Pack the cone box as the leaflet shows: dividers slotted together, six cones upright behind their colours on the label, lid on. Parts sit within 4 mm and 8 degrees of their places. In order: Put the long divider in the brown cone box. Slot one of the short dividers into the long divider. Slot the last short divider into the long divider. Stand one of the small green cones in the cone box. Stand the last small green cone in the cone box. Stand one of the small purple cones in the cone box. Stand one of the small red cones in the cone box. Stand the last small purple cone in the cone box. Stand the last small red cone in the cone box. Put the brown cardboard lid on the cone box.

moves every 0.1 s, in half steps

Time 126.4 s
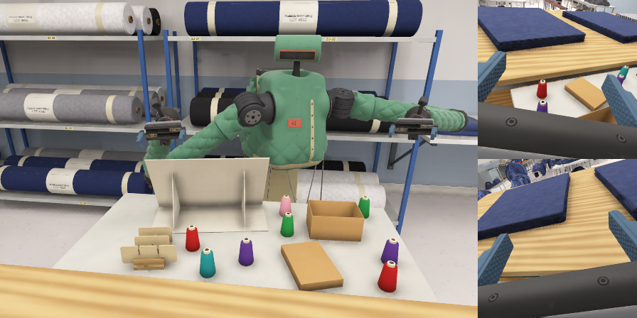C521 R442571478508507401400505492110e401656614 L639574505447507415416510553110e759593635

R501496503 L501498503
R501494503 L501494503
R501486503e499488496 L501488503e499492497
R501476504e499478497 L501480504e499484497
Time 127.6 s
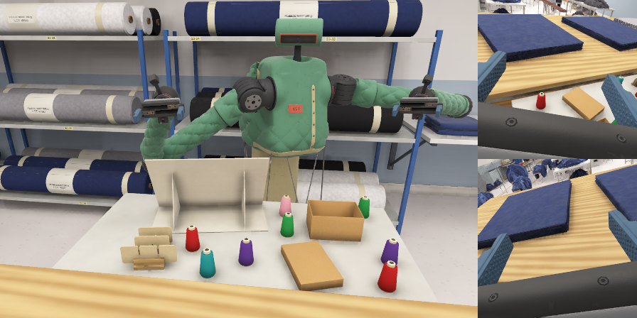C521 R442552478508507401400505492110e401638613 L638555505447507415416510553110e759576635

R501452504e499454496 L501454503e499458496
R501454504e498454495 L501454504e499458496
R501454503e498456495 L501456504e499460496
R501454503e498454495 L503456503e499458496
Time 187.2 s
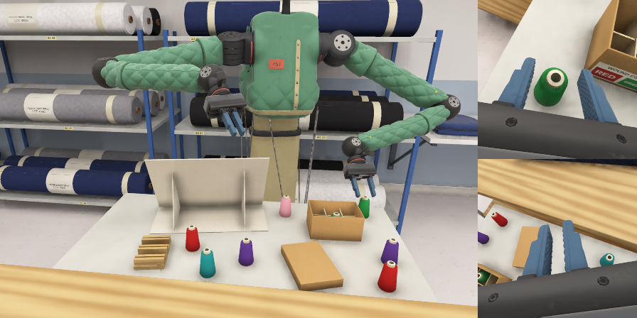C521 R499561465536558427410500456014e375531576 L620640526505563422400500493050e730573613

hold
hold
L499498502500500500460
L499498502500500500460
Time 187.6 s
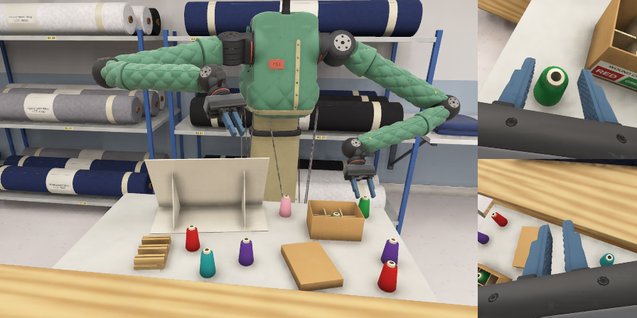C521 R499561465536558427410500456014e375531576 L619641526505563422400500493039e730573613

L499498502500500500460
L501498503500500500472
hold
hold
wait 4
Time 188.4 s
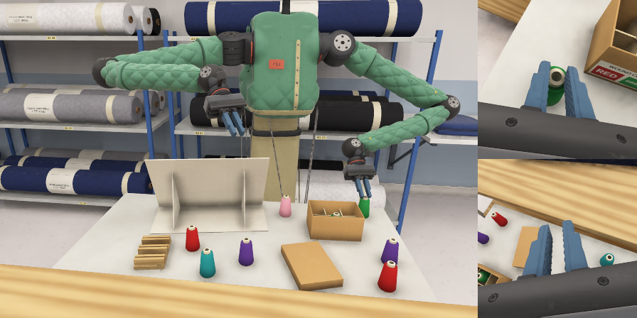C521 R499561465536558427410500456014e375531576 L620641526505563422400500493018e730573613

L499464502
L499430502
L498406499500502500500
L494402498500504500500
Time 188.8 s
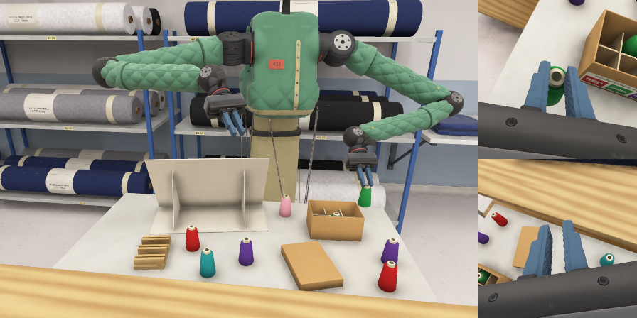C521 R500561465536558427410500456014e375531576 L619626526504563423400500494018e732568612

L473406486497510501500e505472468
L451422477498520499500e494486456
L433452466500528500500
L423478460500534500500
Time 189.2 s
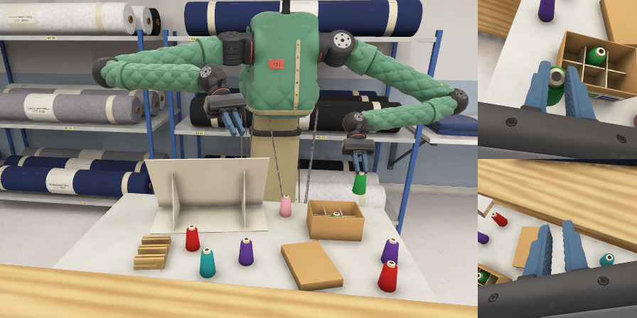C521 R499561465536558427410500456014e375531576 L608613520492563423401500510018e731565605

L417494458500536500500
L416502460500536500500
L419504464499534502500
L425502466499534502500
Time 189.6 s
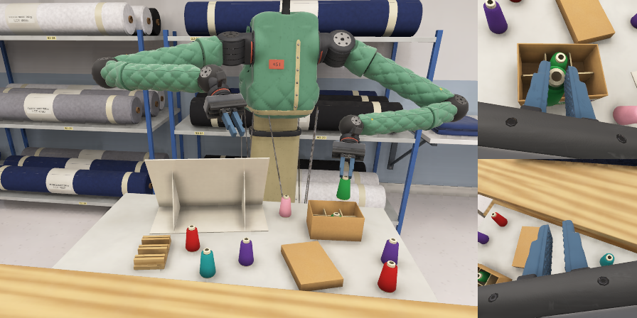C521 R499561465536558427410500456014e375531576 L590614511472563427406500535018e725569594

L442502473500526500500
L461502484500518500500
L479498493
hold
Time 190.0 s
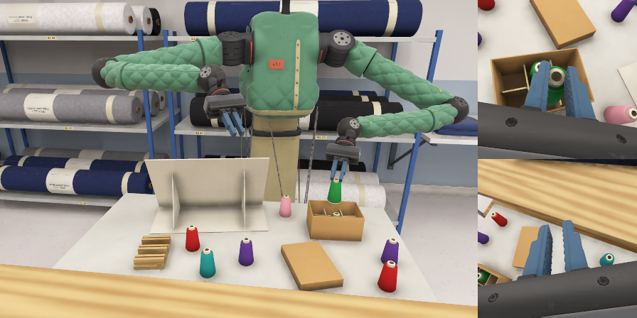C521 R499561465536558427410500456014e375531576 L583614507465563431411500546018e721570587

hold
hold
hold
L501500503
L501508503
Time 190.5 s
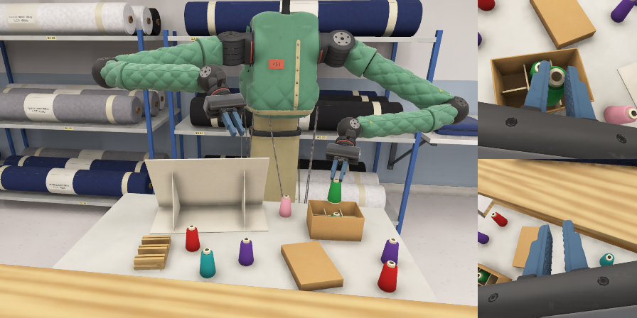C521 R499561465536558427410500456014e375531576 L583614507465563431411500545018e721570587

L502522505
L502532505
L501540503
L501540503
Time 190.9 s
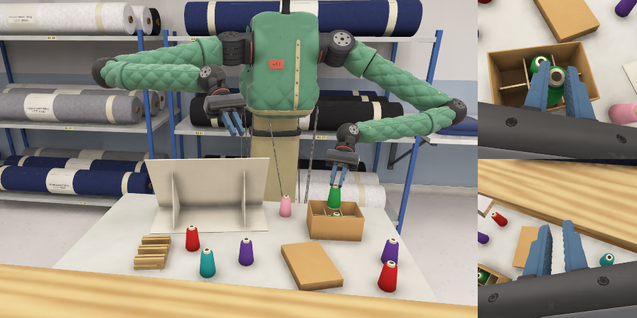C521 R499561465536558427410500456014e375531576 L583621507465563431411500545018e720573589

L501542503
L501548503
L501554503
L501554503
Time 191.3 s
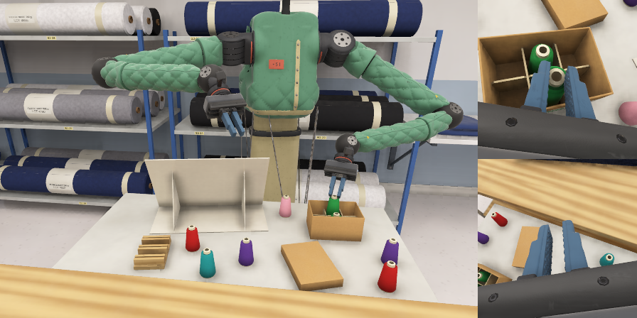C521 R499561465536558427410500456014e375531576 L583632507465563431411500546018e719577591

L501542503
L501530503
L501520503
L501510503500500500515
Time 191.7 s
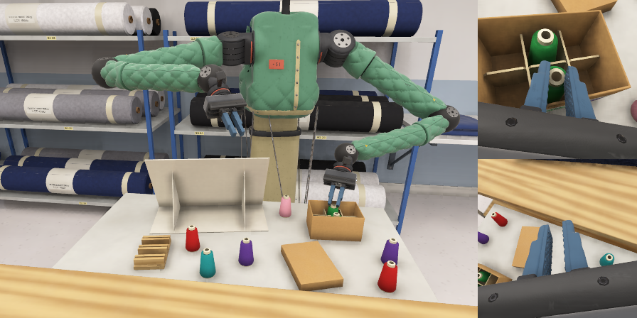C521 R499561465536558427410500456014e375531576 L583639507465563431411500545018e717580592

L501502503500500500507
hold
hold
hold
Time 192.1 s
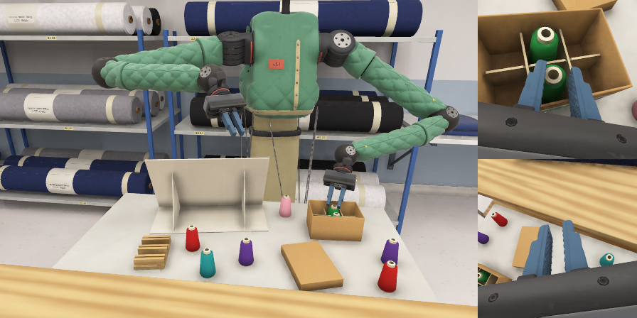C521 R499561465536558427410500456014e375531576 L583640507465563431411500545026e717580592

L501498503500500500497
hold
hold
hold
hold
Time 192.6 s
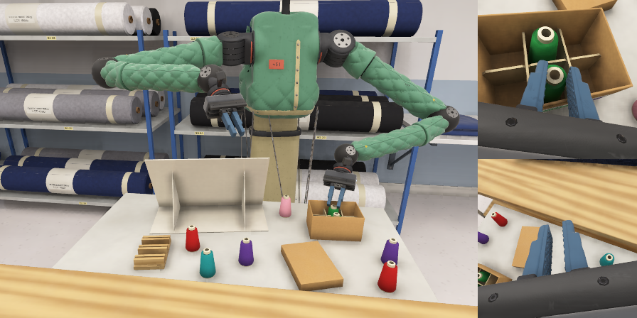C521 R499561465536558427410500456014e375531576 L583640507465563431411500545023e717580592

L500464500
L504432495
L521428469499496502500
L539448444499492502527
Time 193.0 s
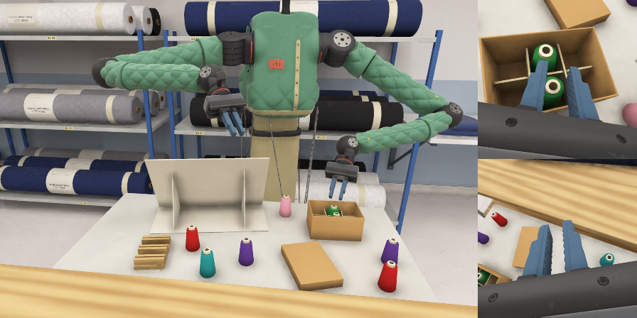C521 R499561465536558427410500456014e375531576 L585630505465563430410500544023e719575590

L550470422498490499500
L555488415498490499500
L559498410497488501500
L556498412499488502500
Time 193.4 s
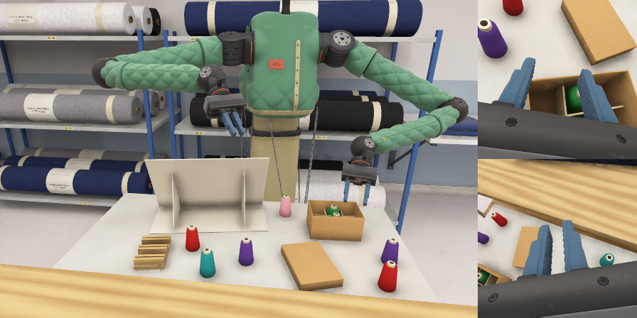C521 R499561465536558427410500456014e375531576 L596627486471562427407500537050e721570587

L555500413500488500500
L558498412498488499500
L557498416498490499500
L550498424497490501500
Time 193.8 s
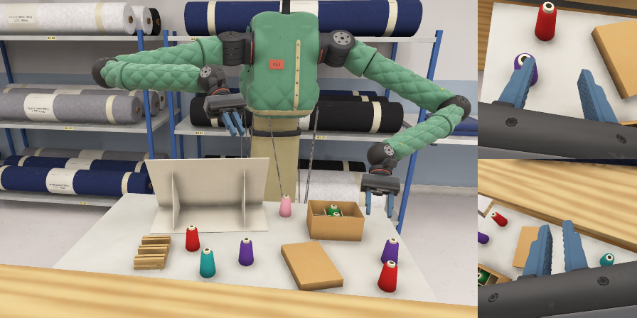C521 R499561465536558427410500456014e375531576 L608627468476562425405500530050e720567583

L541496438497490501500
L527498459
L515496482
hold
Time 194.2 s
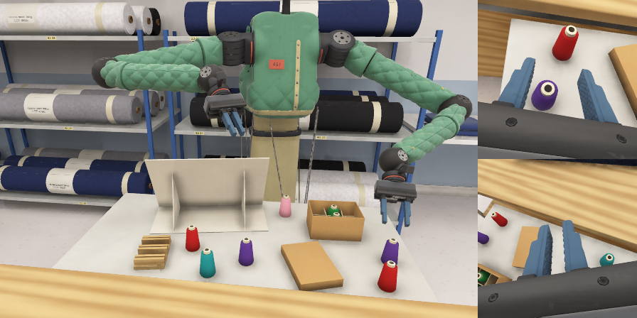C521 R499561465536558427410500456014e375531576 L614627457479561423403499526050e719567581

L501496503
L501498503500498500500
hold
L499498502
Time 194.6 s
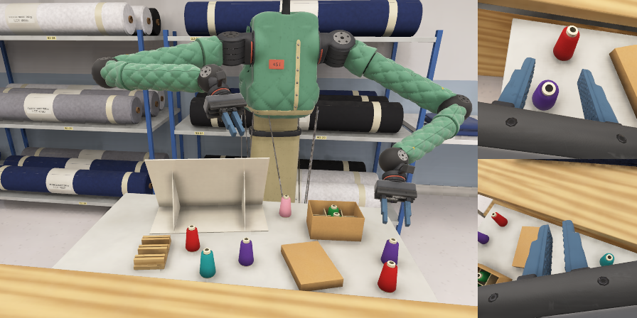C521 R499561465536558427410500456014e375531576 L614627457480561423403499525050e719567581

hold
hold
L502524501
L502550501
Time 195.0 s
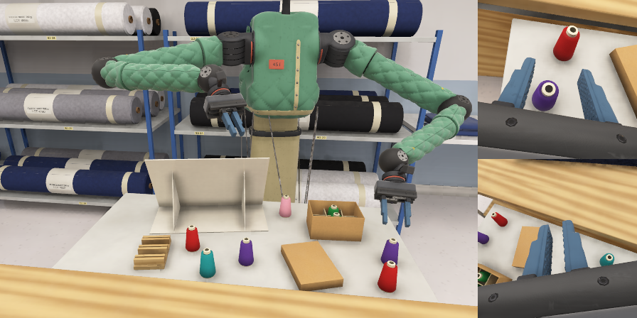C521 R499561465536558427410500456014e375531576 L614629457480561423403500525050e719568581

L500554500
L500542500
L501530503
L501522504
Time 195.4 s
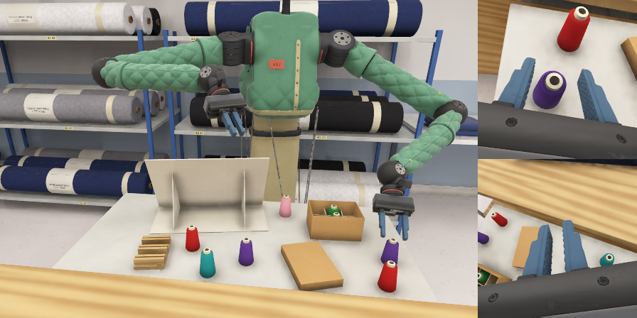C521 R499561465536558427410500456014e375531576 L614639457480561423403499525050e716573581

hold
L501500503
hold
L502498501500500500460
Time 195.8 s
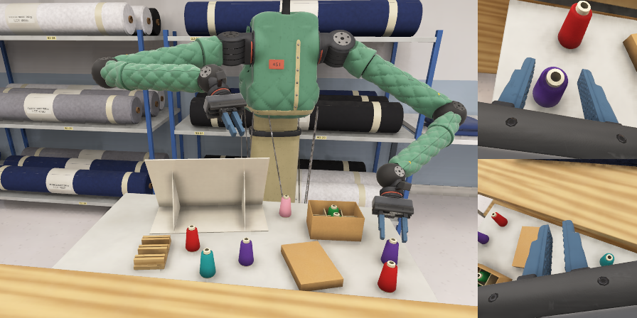C521 R499561465536558427410500456014e375531576 L614641457480561423403500525050e716573582

L500498500500500500460
L499498502500500500460
L501496503500500500460
L501496503500500500476
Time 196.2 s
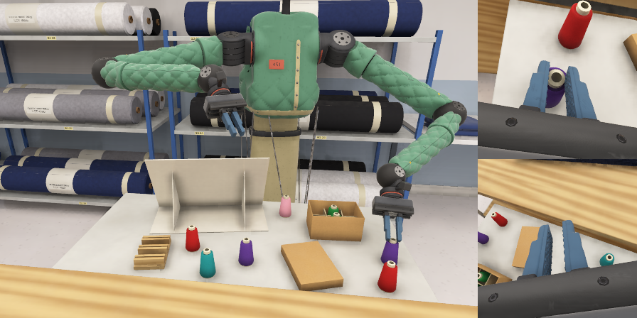C521 R499561465536558427410500456014e375531576 L614641457480561423403500525019e716573581

hold
hold
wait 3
L501462503
L499426502
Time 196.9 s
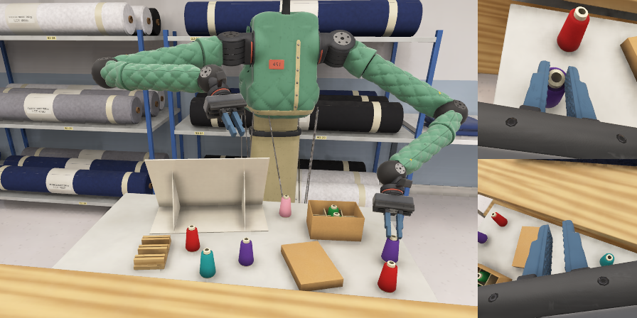C521 R499561465536558427410500456014e375531576 L614636457480561423403500525019e716572581

L499402504
L494398511500504500500
L479402529500510500500
L464416549500516500500
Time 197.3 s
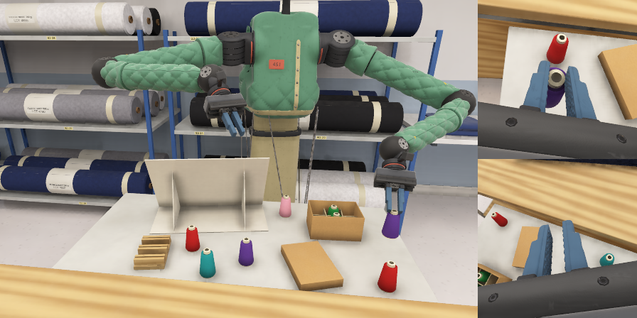C521 R499561465536558427410500456014e375531577 L611616461476561424404500529019e721562581

L449442569500522500500
L440466581500528500500
L433482589500530500500
L432488591500532500500
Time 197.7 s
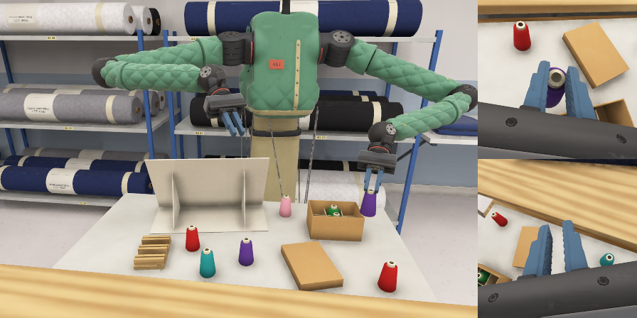C521 R499561465536558427410500456014e375531576 L598609478462561430412500548019e725557583

L432492591500532500500
L435492590499530502500
L436490588499530502500
L438492587500528500500
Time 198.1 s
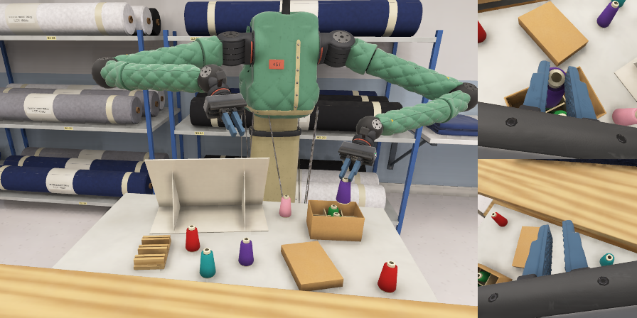C521 R499561465536558427410500456014e375531576 L584607497448561440425500566019e726556584

L451492568500522500500
L465494547500516500500
L483496526500510500500
hold
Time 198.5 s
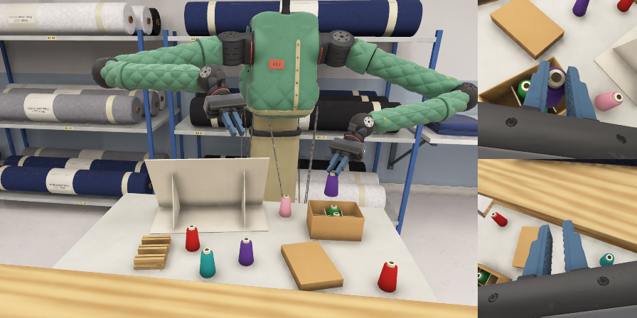C521 R499561465536558427410500456014e375531576 L578607505442561446432500573019e725555583

hold
hold
hold
L487504489
L472512476
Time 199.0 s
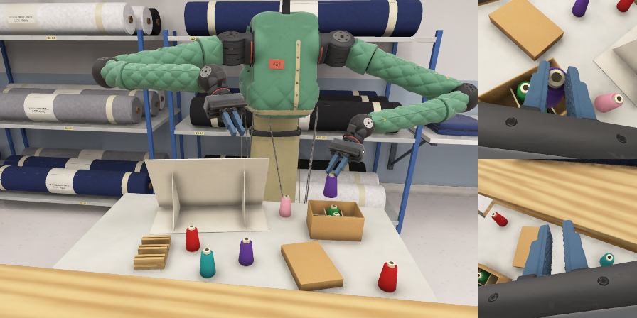C521 R499561465536558427410500456014e375531576 L576608503442561446432500573019e724556582

L464516469
L466516469
L470518471
L474522476
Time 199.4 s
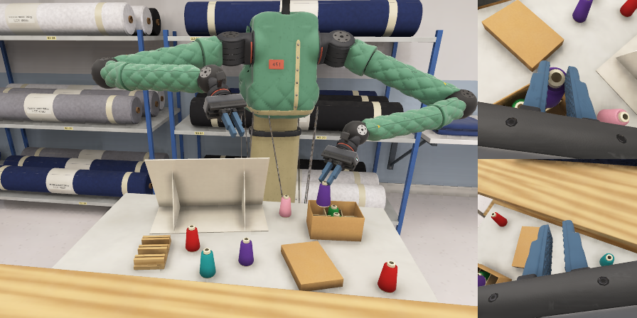C521 R499561465536558427410501456014e375531576 L569612496442561446432500573019e718561574

L484530486
L495536496
L499540502
L501542503
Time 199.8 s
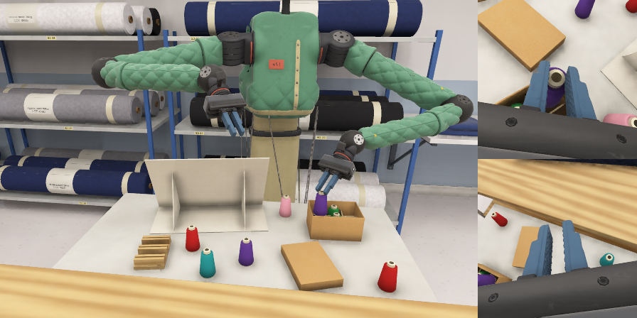C521 R499561465536558427410500456014e375531576 L567621495442561446432500573019e714565573

L502542501e488528504
L501544503
L501552503
L503556503
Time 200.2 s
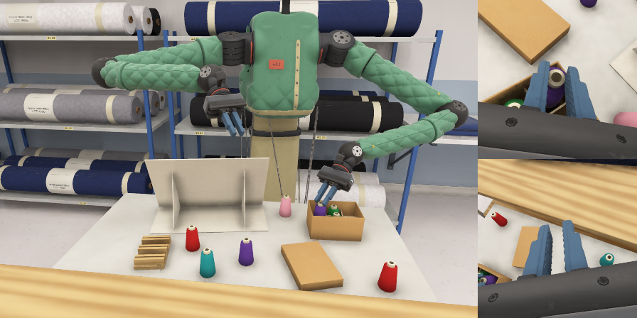C521 R499561465536558427410500456014e375531576 L567632494442561446432500573019e712571574

L501548503
L501532503
L501520503
L503516503500500500514
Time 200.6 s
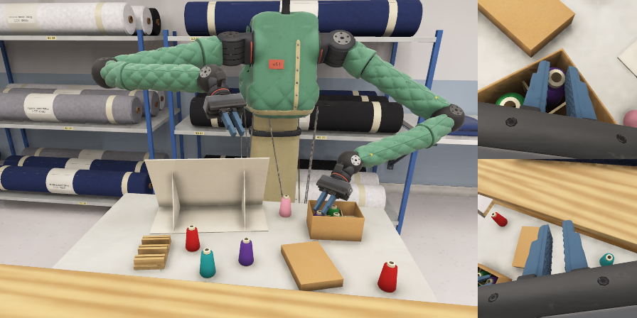C521 R499561465536558427410500456014e375531576 L567639495442561446432500573019e711575576

L501508503500500500506
L501500503
hold
hold
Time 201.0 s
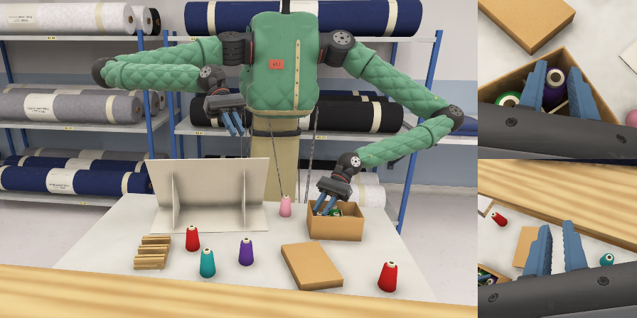C521 R499561465536558427410501456014e375531576 L567640495442561446432500573025e711576576

hold
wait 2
L502464501
L506432494500496500500
L520428467500488500500
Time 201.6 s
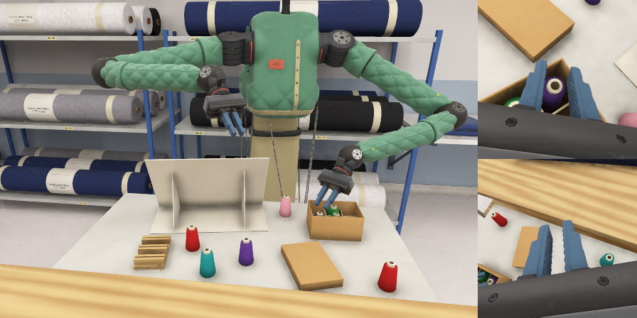C521 R499561465536558427410500456014e375531576 L568631493443561445430500572025e712572575

L532448439499480502525
L544470416499472502500e488508487
L549490407500468500500
L552498404500466500500
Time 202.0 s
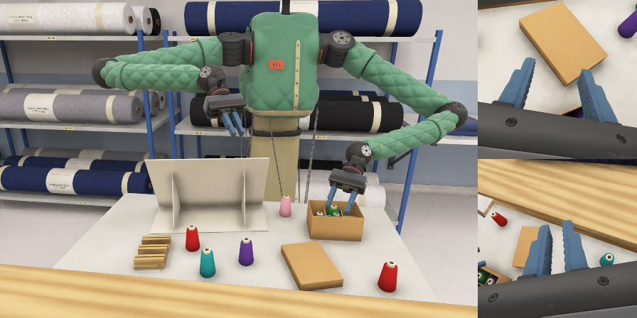C521 R499561465536558427410500456014e375532576 L577626475456561434417500556050e711572573

L552498406498466499500
L553500408498466499500
L554500406497466501500
L554500406497466501500
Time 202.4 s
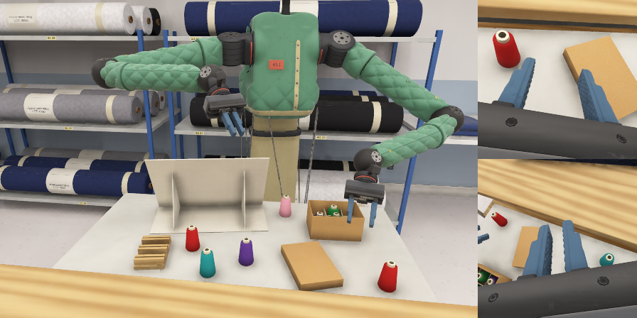C521 R499561465536558427410500456014e375532576 L589626454473560425406499534050e706576569

L554500406498466499500
L552498412498466499500
L547498419498468499500
L539500435498474499500
